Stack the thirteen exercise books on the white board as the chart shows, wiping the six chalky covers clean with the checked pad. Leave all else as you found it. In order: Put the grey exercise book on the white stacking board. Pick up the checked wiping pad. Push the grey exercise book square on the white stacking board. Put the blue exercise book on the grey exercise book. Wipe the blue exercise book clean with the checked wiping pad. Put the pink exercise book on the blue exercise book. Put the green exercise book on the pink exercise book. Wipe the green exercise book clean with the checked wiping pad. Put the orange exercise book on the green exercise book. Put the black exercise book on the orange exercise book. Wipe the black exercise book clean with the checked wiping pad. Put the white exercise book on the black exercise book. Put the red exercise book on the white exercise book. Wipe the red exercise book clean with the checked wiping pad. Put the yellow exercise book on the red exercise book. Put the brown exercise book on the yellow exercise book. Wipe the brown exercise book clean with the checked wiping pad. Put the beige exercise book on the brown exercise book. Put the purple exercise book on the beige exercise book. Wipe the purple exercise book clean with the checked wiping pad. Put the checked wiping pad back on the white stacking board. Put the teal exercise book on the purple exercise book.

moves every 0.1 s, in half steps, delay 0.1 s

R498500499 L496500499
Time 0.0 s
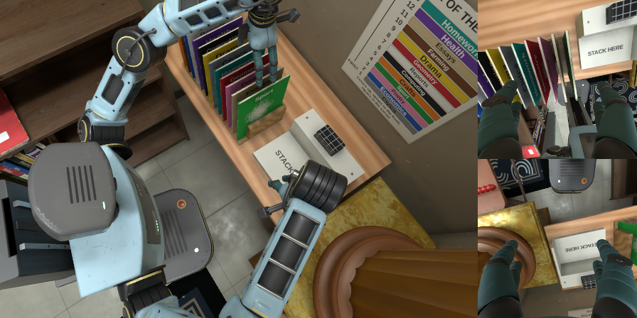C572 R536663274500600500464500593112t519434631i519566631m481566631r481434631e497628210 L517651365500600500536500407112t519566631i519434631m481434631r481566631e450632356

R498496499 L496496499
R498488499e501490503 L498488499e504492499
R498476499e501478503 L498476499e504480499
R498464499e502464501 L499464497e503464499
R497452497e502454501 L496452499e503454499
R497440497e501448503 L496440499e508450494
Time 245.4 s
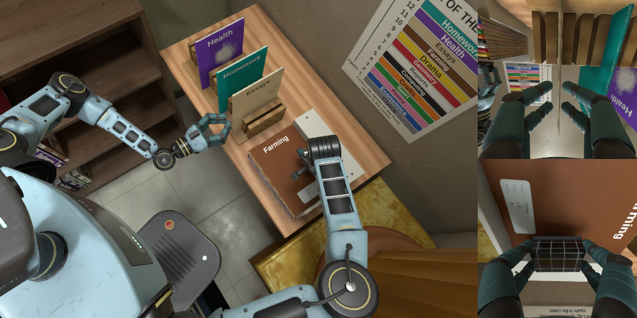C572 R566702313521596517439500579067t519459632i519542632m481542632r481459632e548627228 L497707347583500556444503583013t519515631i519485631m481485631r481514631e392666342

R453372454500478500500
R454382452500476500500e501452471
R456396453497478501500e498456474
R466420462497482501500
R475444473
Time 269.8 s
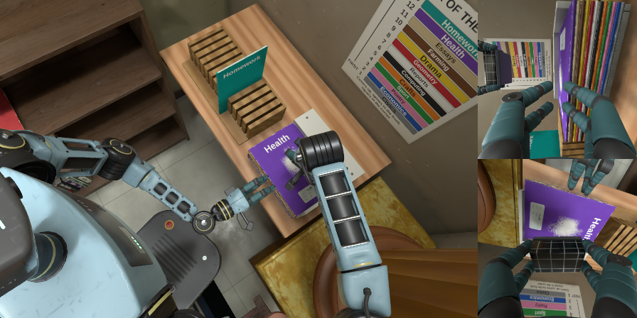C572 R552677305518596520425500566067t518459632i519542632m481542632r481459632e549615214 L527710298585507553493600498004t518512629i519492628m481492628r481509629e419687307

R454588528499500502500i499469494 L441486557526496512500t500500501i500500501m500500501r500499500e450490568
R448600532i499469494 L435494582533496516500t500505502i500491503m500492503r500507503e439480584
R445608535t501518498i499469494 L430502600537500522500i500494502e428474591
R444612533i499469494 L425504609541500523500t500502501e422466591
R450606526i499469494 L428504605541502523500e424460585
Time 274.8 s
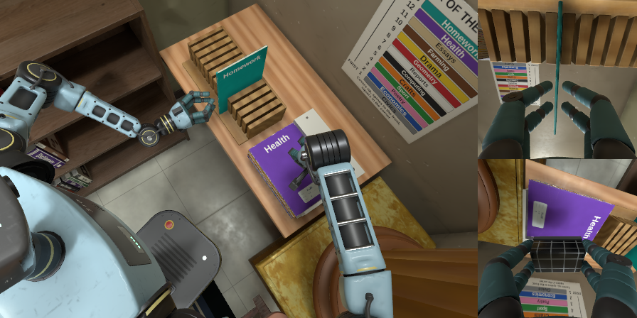C572 R554671303517596520425500566067t519459631i519542632m481542632r481459632e549614212 L483707366583500555445503583013t518515631i519486631m481486631r481514631e378659345

R500500494
hold
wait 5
R507508504 L523498507504496501500
R516518515500504500500m501468494r501531494 L545498518505492504500
R533534535500508500500m501468494r501531494 L555498525505492504500
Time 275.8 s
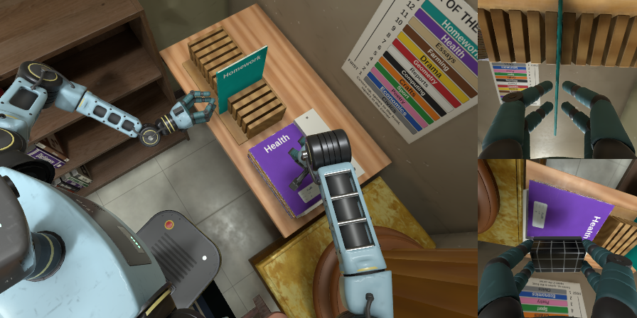C572 R555672304517596520425500567067t519459631i519542632m481542632r481459632e549614213 L486706367582500557443502582013t518515631i519486631m481486631r481514631e381660345

R551550553500512500500m501468494r501531494 L551498524t500494500i500505500m500504500r500495500
R564564570501516498500m501468494r501531494 L535498517
R570572578501520498500m501468494r501531494 L520498508t500494500i500505500m500504500
R573576581501520498500m501468494r501531494 L510500501t500500499i500505500m500504500r500495500
R572574579503520499500m501468494r501531494 L505500497i500505500m500504500r500495500
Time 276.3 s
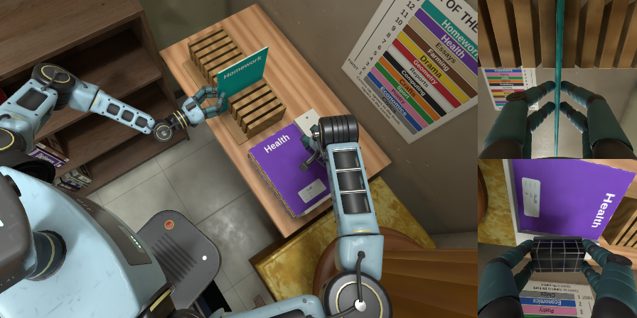C572 R566682317519597517432500573067t519459631i519542632m481542632r481459632e548618225 L492706371581500559441500581004t518510632i519490631m481489631r481510631e386661345

R563568568503518499500m501468494r501531494 L505500497t500494498i500506498m500505498r500494498
R549562553503514497500m501468494r501531494 Lt500484493i500517490m500517491r500482490
R531556535501510496500m501468494r501531494 Lt500477489i500527482m500527483r500471481
R517550518m501468494r501531494 L501498496t500476487i500531479m500530480r500468478
R508548502501504498500t499518498m501468494r501531494 L491496489t500477487r500469479
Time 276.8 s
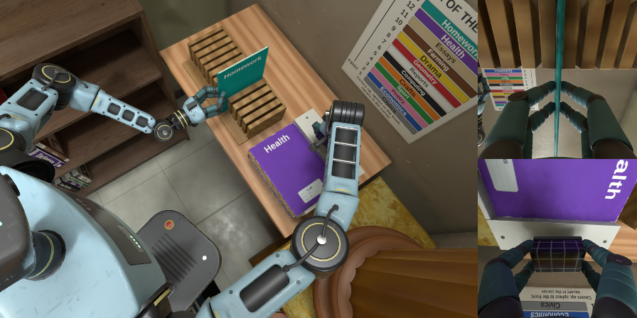C572 R577695330521597515440500580067t519459631i519542632m481542632r481459632e540628246 L493706372581500559441500581000t518508631i519493630m481492630r481508631e387661345

R502546494m501468494r502531494 L479492481
R497540489m501468494r502531494 L456488466t500478488
R493532487t500513499i500476497m501475497r501523497 L436486455e453482502
R492520485t500504500i500492500m500492500r500508500 L414484440499502497500e438478498
Rt500499500i500501500m500501500r500499500 L398486429e426474494
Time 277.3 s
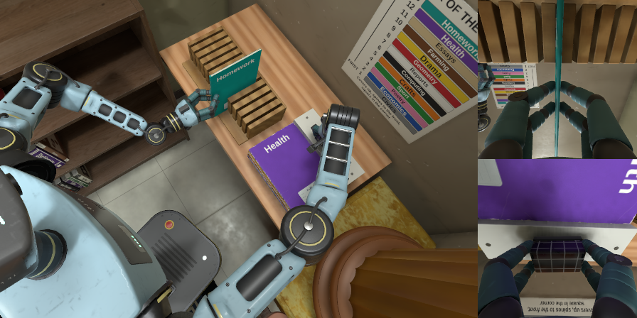C572 R579704331521597515441501581067t518459631i519542632m481542632r481459632e536634251 L486705367581501558442500581000t518508631i519493631m481492630r481508631e381660345

Rt500497500i500503500m500503500r500497500 L388488423e418472487
R493502487t500496500i500504500m500504500r500496500 L384490420501502498500
Rt500484500i500517500m500516500r500484500 L383490418501504496500
Rt500481499i500520499m500520499r500481499 L386492415499504496500
Rt500487499i500512499m500512499r500487499 L404492410494504492500
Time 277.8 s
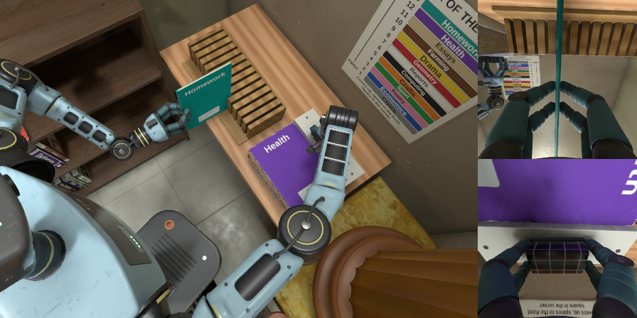C572 R579705331521597515441501581098t518443632i519558632m481557632r481444632e535635252 L461702350582501557443502582000t518508631i519493631m481492630r481508631e362653341

Rt500497499i500503499m500504499r500495499 L432490408487504488500
Rm500499500 L472492408476506482500
Rr500501500 L509494411469506478500e519526500
Ri500499500 L535496413464506474500
L550496413461506471500
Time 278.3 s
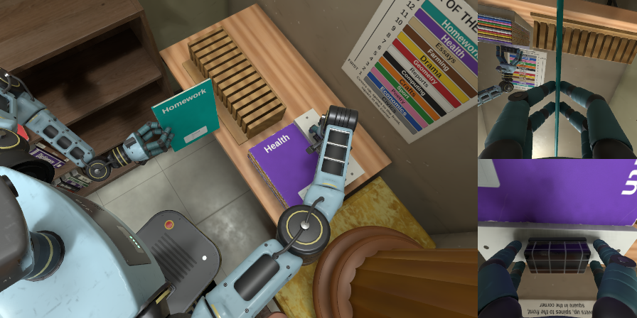C572 R578705331521597515441501581104t518440631i519560631m481561631r481440631e535635252 L455701333584501554447522582000t518508630i519492631m481492630r481508631e360656339

L554496414460506473500
R493496487 L554496414458506472500
R491484487 L554496414458506474500
R491468487 L556496415458506474500e554546487
R490440484 L556496415460508475500e555544484
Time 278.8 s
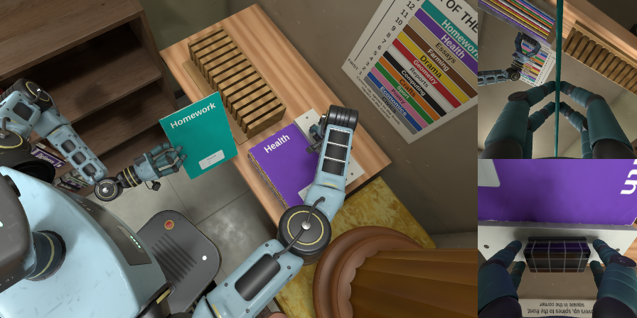C572 R578703331521597515441501581104t518440631i519560631m481561631r481440631e536633251 L466700316586501551457554572000t518508630i519492631m481492630r481508631e371669336

R486416479502498501500 L556494415460508475500e554544481
R472406462502494501500 L554496414458508474500e551544476
R455410442500488500500 L554496414457506476500e551542472
R438420422500484500500 L554496414457506476500e550538467
R428430409500480500500 L555496417457506476500e550536465
